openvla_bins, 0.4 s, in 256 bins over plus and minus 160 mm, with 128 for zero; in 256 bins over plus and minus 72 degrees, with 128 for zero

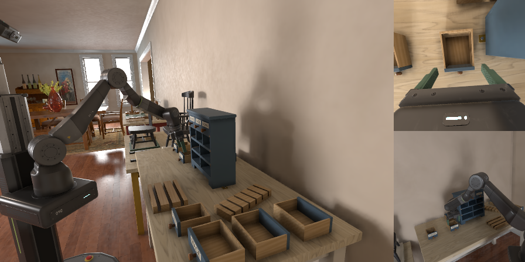R -91 105 1329, 27 92 28, 32 19 -93, 106. Base. Camera 1252, -4 -98 -21

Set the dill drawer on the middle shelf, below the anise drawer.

129 130 129 128 128 128 246 128 128 128
